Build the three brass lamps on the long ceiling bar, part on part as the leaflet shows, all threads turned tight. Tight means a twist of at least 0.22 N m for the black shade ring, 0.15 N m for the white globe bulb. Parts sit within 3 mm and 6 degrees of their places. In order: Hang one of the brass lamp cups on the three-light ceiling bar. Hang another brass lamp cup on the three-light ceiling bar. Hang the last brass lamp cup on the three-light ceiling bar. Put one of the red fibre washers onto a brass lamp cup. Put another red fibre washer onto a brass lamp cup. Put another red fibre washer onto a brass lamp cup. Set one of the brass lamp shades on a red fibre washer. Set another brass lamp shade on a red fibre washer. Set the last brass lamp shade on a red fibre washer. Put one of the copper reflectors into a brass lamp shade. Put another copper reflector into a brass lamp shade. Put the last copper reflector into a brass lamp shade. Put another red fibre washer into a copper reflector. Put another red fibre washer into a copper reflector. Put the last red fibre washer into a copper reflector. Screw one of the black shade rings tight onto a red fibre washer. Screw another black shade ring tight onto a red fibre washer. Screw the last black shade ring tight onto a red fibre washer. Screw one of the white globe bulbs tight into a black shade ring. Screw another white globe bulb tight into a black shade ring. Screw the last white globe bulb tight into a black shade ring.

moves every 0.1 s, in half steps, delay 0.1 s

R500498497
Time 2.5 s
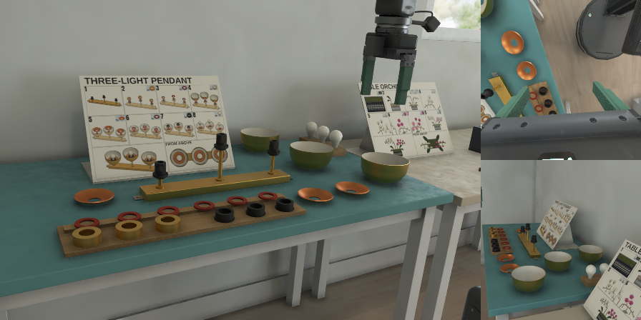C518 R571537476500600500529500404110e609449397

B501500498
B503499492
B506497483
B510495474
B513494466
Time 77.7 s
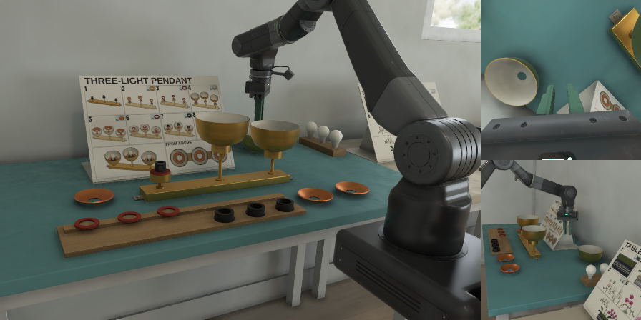C518 R515576592501600506477506403020e546483511

R514542555507480500500
R509532534506488499500
R505518514
hold
R500498497502500501500
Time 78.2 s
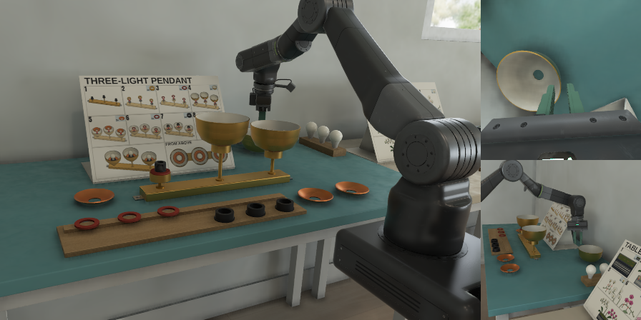C518 R519587609501599512496512401020e545493520

hold
hold
hold
hold
R500512500
R499526504
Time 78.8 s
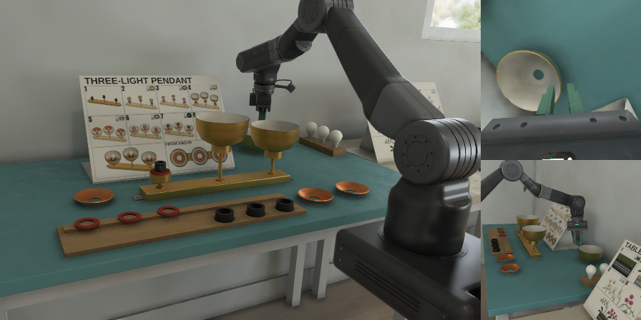C518 R518587609500599512496512401020e546493520

R501540506
R501542506
R500534503
R502522501500500500493
R501510498
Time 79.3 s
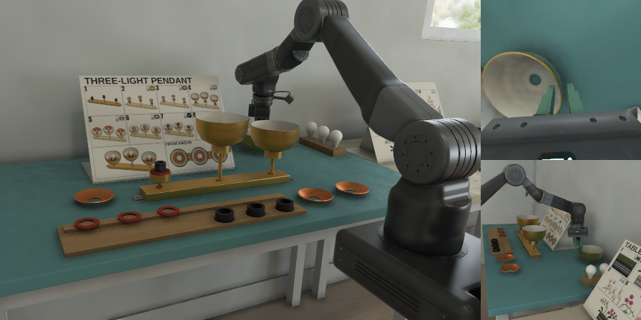C518 R518597610500599512496512401020e544498523

hold
hold
hold
hold
R500498500500500500495
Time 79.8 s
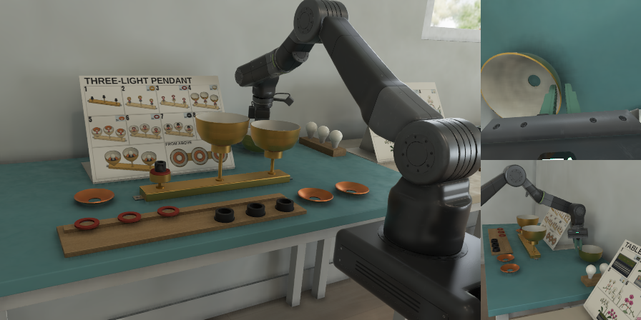C518 R518598610500599512496512401013e544499524

hold
R501498498500500500497
hold
R501494498500500500497
R501478498
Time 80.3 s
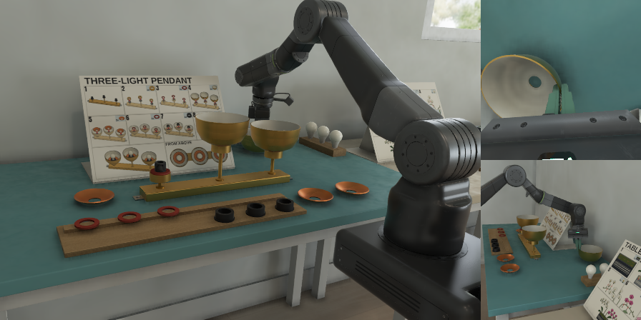C518 R518598610500599512496512401002e544499524

R500454497
R501426488502500501504
R500406473
R500406440
R499418412
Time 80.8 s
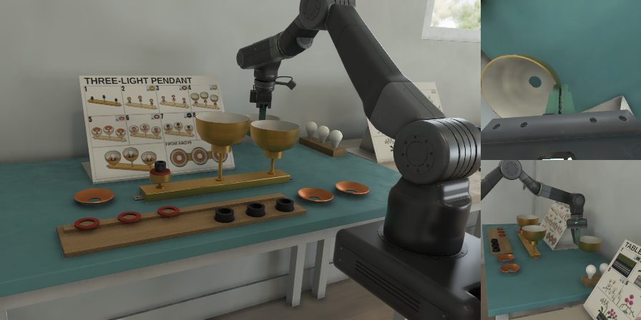C518 R518582606500599512496512401002e546491519

R496428392
R492432387
R488432386
R482432387
R478434386
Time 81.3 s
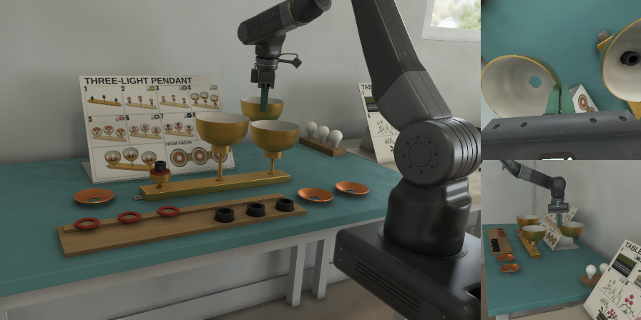C518 R517563578500599512496512401002e552469497

R471438386
R464444385
R456450385
R448456386
R441462388
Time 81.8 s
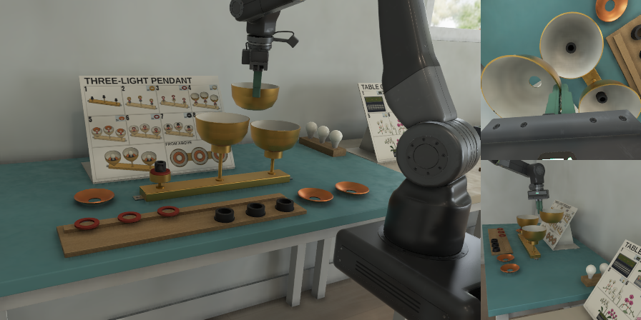C518 R508549547500599512496512401002e558456473

R432476391
R426488392
R417494398
R410496403
R404498408
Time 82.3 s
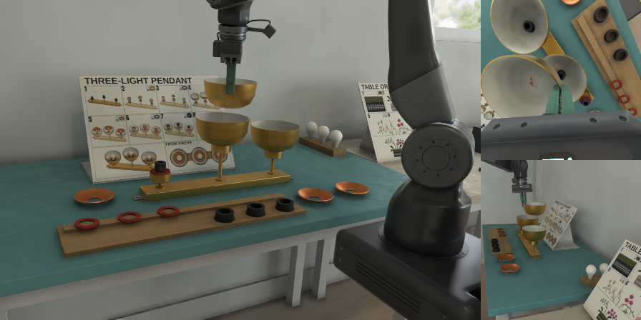C518 R489544519500599512496512401002e558452460

R398500413
R394500418
R394506425
R404522438
R420544453
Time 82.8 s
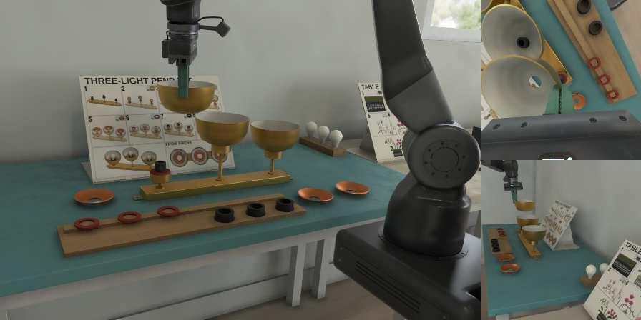C518 R465545499501599512496512401002e544457455

R444574468
R464596481
R482592491
R491574496
R495554496
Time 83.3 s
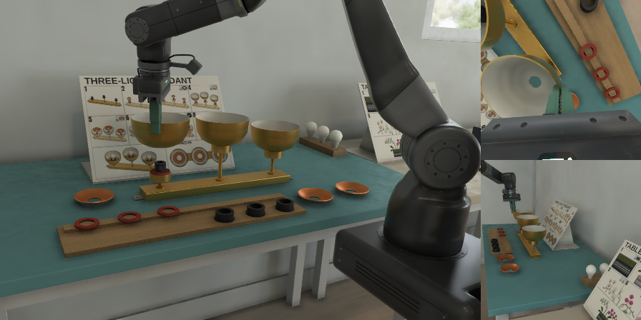C518 R451566490500599512496512401002e529466454

R498540496
R501518498
R503504500
hold
hold
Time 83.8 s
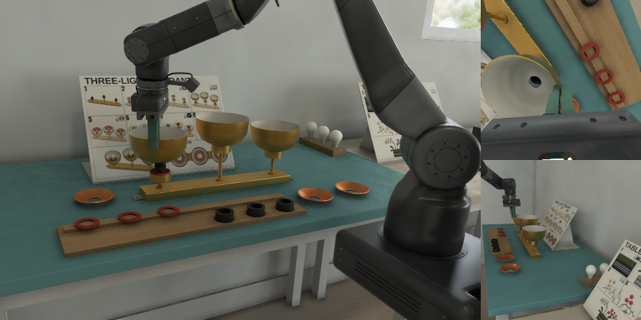C518 R450574490500599512496512401002e525469454

R504500501
R508504503
hold
R504500501
R503504500
R503510500
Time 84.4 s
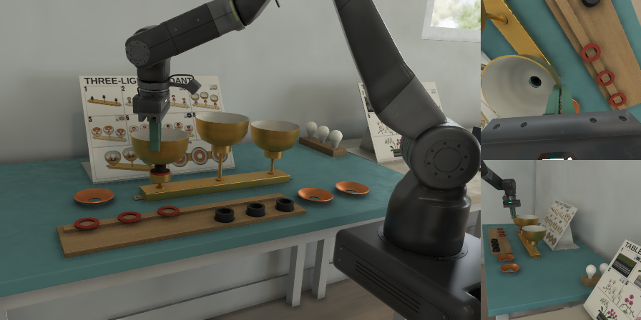C518 R451575490500599512496512401002e525469454

R503516500
R503518500
R503518500
R501516498
R501510498
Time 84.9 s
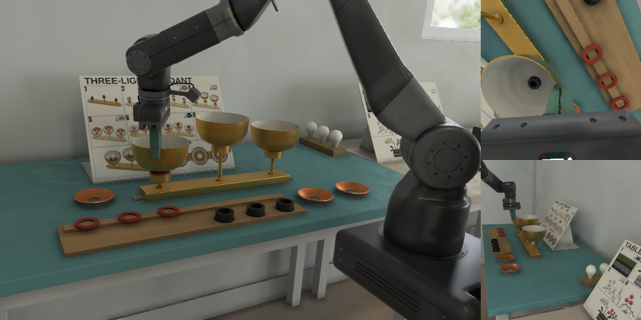C518 R451580490500599512496512401002e523470455

hold
hold
hold
R503498500500500500514
hold
hold
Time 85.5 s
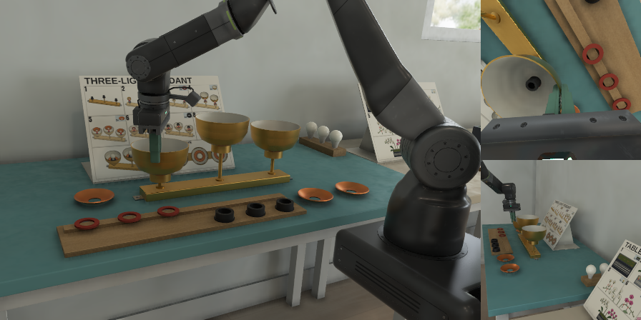C518 R451581490500599512496512401002e522471455

hold
R503490500
R502472497
R501458496
R496454495
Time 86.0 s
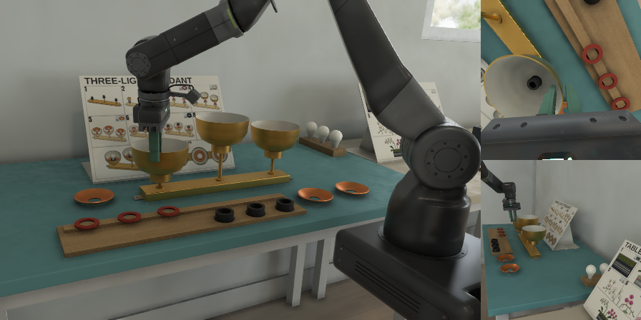C518 R451579490500599512496512401016e523470454

R483458500500506500540
R462464504497512500540
R435478506494518501540
R410494510492524501540
R399512512489528502540
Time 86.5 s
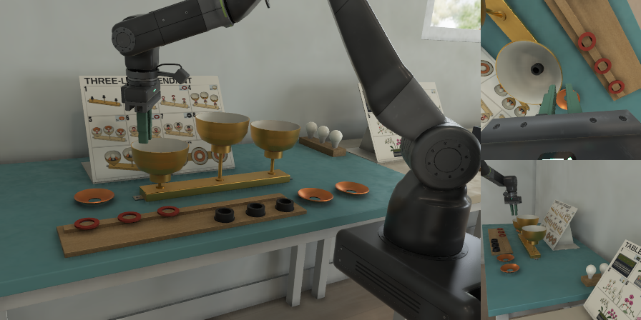C518 R445570490501599510490510401016e521472455

R400524513490528503540
R417542510492522504539
R442570507495516504500
R462592504496512502500
R473602502498508503500
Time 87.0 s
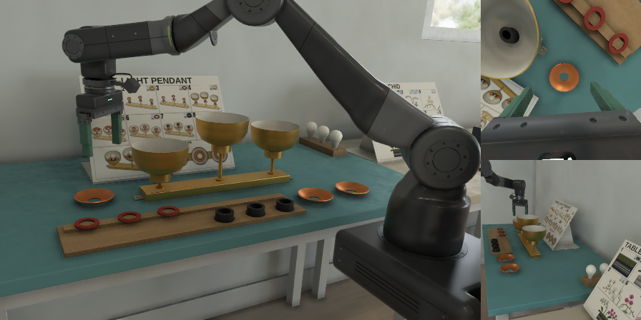C518 R420579493501600502467502406101e502493459

R480590503498506503500
R489564502
R494536501
hold
R501500498
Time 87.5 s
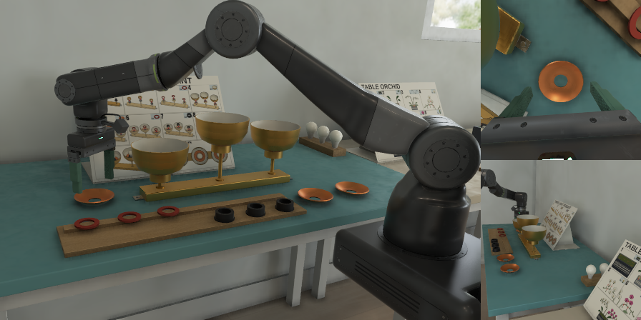C518 R414600493500600500463500407101e494506461

hold
hold
R503512500
R503526500
R504530501
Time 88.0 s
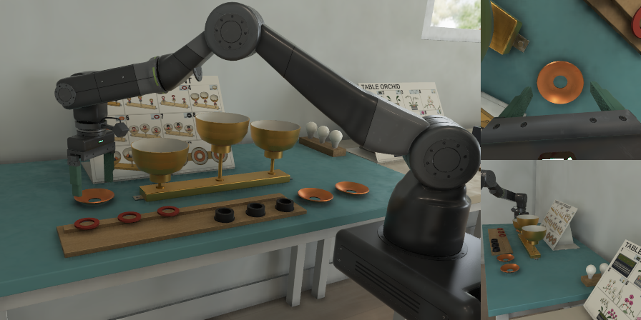C518 R414602493500600500463500407101e494507461

R503524500500502500497
R503512500
hold
hold
R503498500502498501497
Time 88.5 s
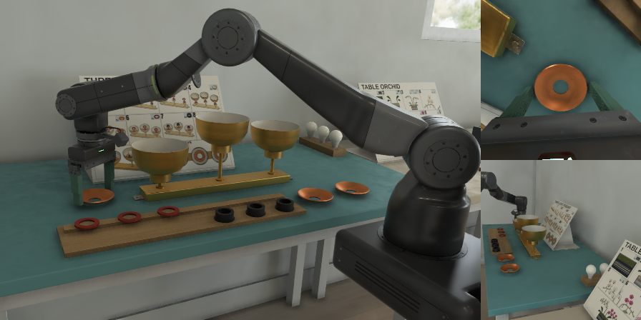C518 R414606493500600500462500408098e493510462

hold
R501498498500500500497
hold
R503498500500500500497
R503496500
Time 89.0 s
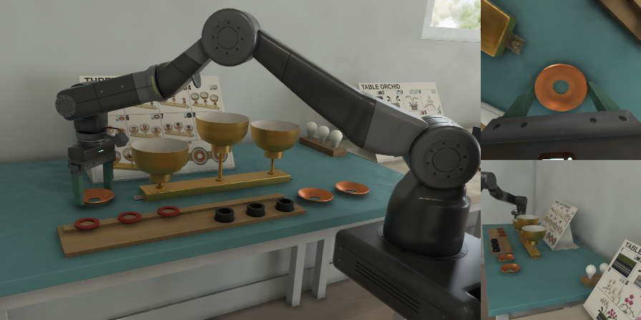C518 R414607493500600500462500407092e493510461

R503494500500500500497
R503476500
R503452500
R506418502
R512392504
R521374506
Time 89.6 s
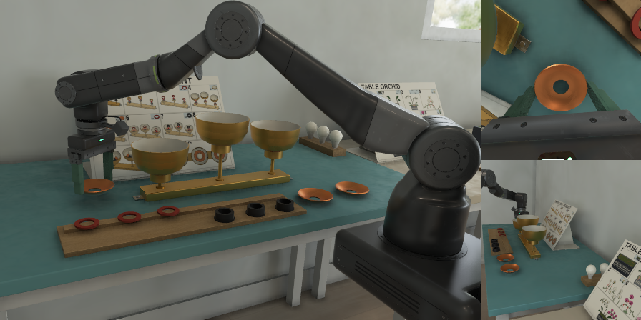C518 R415598493500600500462500407091e495505461

R533376510
R554400515
R575430524
R600460533
R616482539
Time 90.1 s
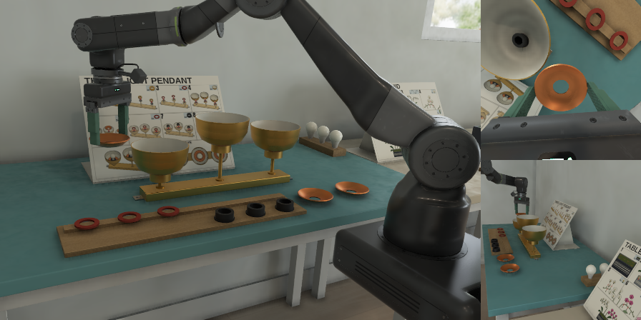C518 R423572496500600500462500407091e508486462

R611502536
R591520528
R557542518
R528554509
R512552504
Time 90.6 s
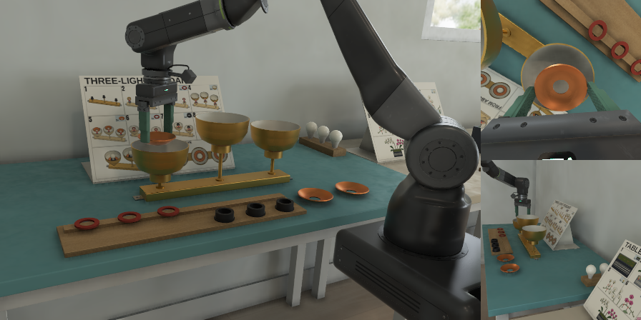C518 R450573506500600500462500407091e522473465

R504540501
R504520498
hold
hold
hold
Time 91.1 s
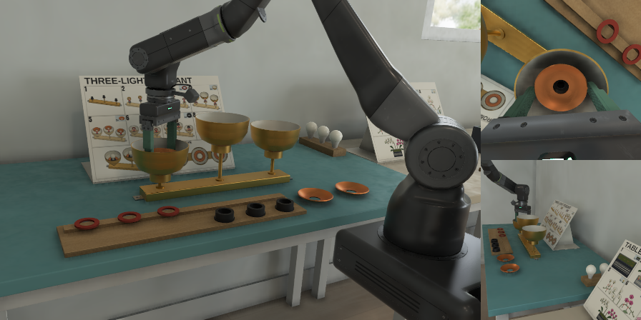C518 R451582507500600500462500407091e520475466

R500502500
R500506500
R500510500
R503512500
R503510500
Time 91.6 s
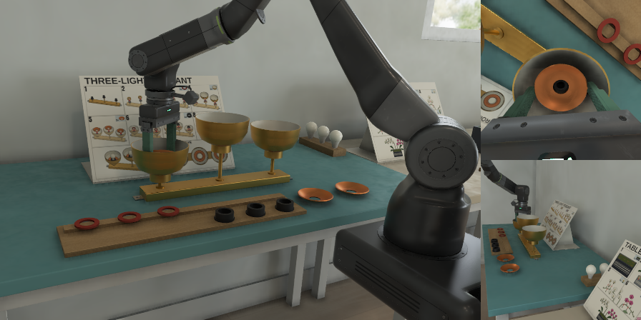C518 R451584507500600500462500407091e519476467

R503506500
hold
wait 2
R503498500500500500503
hold
R501488498
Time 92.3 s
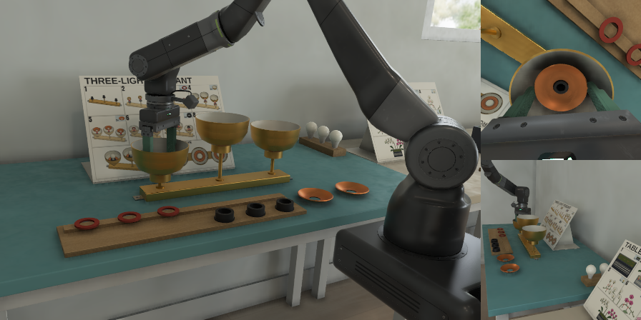C518 R451586507500600500462500407091e518477467

R501468498
R504446498
R507426498
R516412495500502500507
R533398490
